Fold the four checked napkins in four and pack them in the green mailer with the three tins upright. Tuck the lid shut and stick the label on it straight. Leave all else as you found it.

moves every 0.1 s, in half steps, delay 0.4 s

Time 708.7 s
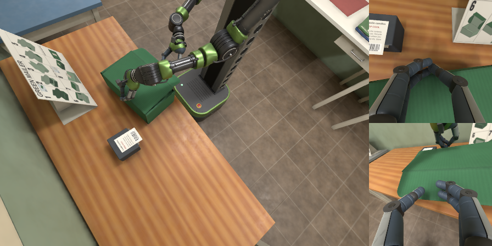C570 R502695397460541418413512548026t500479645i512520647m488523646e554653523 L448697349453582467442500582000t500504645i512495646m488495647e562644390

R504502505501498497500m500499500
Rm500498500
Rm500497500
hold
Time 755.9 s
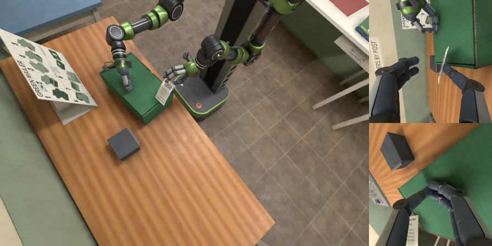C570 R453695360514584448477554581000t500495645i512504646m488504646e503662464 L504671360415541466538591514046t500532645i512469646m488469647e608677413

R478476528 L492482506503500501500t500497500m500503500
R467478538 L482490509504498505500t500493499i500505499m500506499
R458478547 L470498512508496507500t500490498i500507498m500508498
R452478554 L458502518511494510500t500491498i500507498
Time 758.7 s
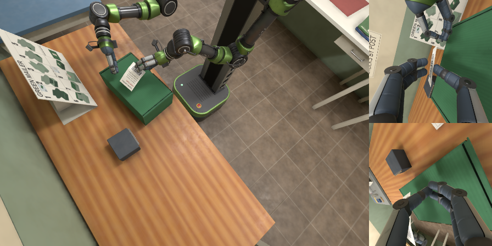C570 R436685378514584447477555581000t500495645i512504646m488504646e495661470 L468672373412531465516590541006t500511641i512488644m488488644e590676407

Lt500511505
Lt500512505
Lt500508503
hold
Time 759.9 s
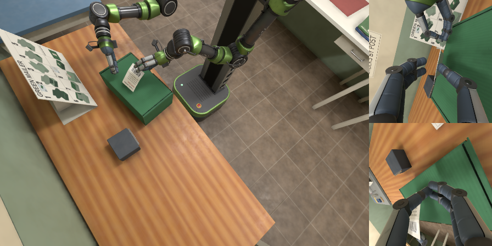C570 R436685378514584447477555581000t500495645i512504646m488504646e495661470 L468672373412531465516590541019t500521647i512484647m488485647e590676407

Lt500498499
hold
hold
hold
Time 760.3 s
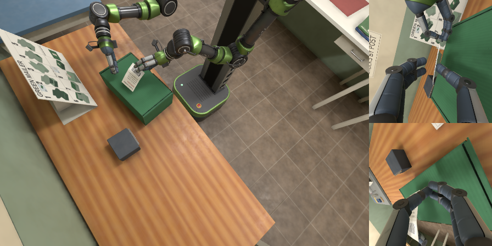C570 R436685378514584447477555581000t500495645i512504646m488504646e495661470 L468672373412531465516590541016t500518646i512484647m488485647e590676407

hold
hold
hold
Lt500500501
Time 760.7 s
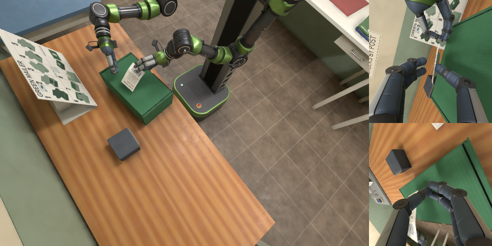C570 R436685378514584447477555581000t500495645i512504646m488504646e495661470 L468672373412531465516590541015t500517645i512484647m488485647e590676407

hold
hold
hold
hold
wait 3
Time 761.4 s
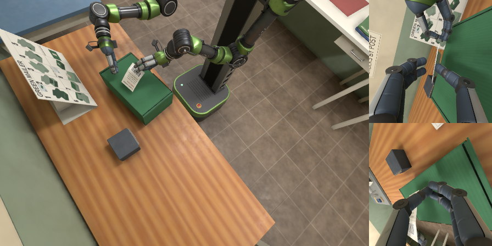C570 R436685378514584447477555581000t500495645i512504646m488504646e495661470 L468672373412531465516590541015t500517646i512484647m488485647e590676407

hold
Lt500501499
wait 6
Lt500499501
hold
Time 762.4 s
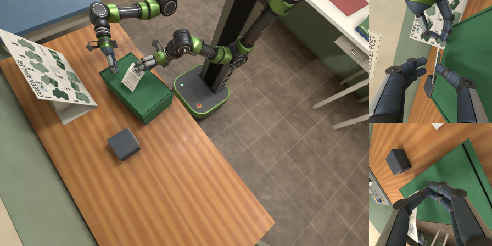C570 R436685378514584447477555581000t500495645i512504646m488504646e495661470 L468672373412531465516590541016t500518645i512484647m488485647e590676407

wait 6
Lt500500499
hold
hold
Lt500501500
hold
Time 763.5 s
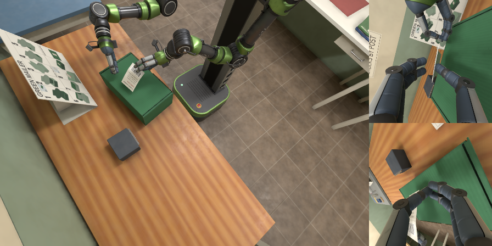C570 R436685378514584447477555581000t500495645i512504646m488504646e495661470 L468672373412531465516590541015t500517646i512484647m488485647e590676407

hold
hold
hold
hold
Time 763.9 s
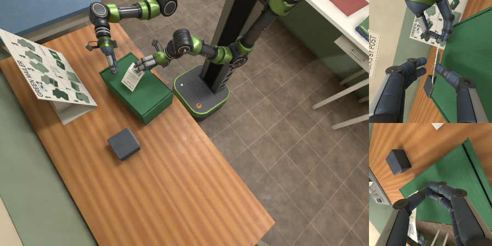C570 R436685378514584447477555581000t500495645i512504646m488504646e495661470 L468672373412531465516590541016t500517645i512484647m488485647e590676407

hold
hold
Lt500500501
hold
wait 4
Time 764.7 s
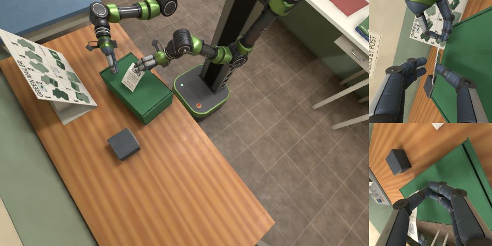C570 R436685378514584447477555581000t500495645i512504646m488504646e495661470 L468672373412531465516590541016t500517646i512484647m488485647e590676407

Lt500500499
hold
hold
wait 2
Lt500499500
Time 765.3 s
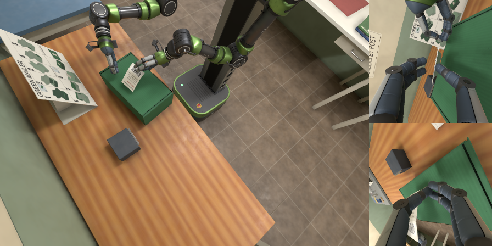C570 R436685378514584447477555581000t500495645i512504646m488504646e495661470 L468672373412531465516590541016t500517645i512484647m488485647e590676407

hold
hold
hold
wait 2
Lt500501501
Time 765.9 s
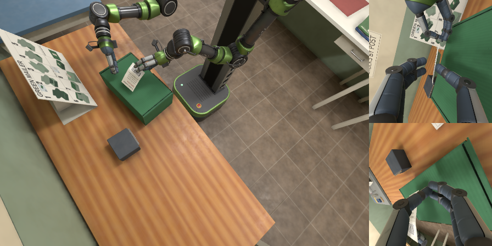C570 R436685378514584447477555581000t500495645i512504646m488504646e495661470 L468672373412531465516590541015t500517645i512484647m488485647e590676407

hold
hold
hold
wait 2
Lt500500499
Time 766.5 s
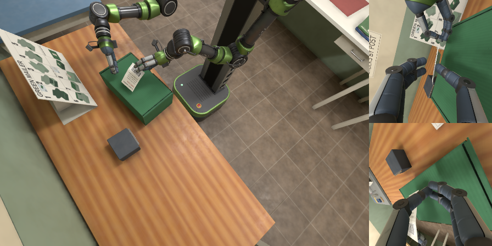C570 R436685378514584447477555581000t500495645i512504646m488504646e495661470 L468672373412531465516590541016t500517646i512484647m488485647e590676407

hold
Lt500499499
hold
hold
hold
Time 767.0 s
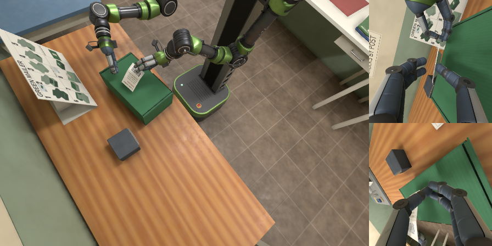C570 R436685378514584447477555581000t500495645i512504646m488504646e495661470 L468672373412531465516590541016t500517646i512484647m488485647e590676407

hold
hold
hold
hold
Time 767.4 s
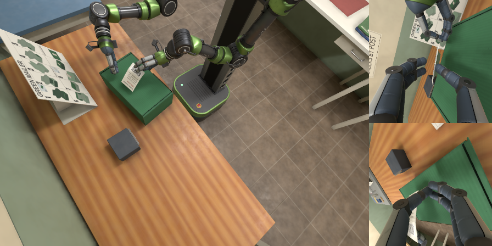C570 R436685378514584447477555581000t500495645i512504646m488504646e495661470 L468672373412531465516590541015t500517645i512484647m488485647e590676407

Lt500500501
hold
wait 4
Lt500501499
hold
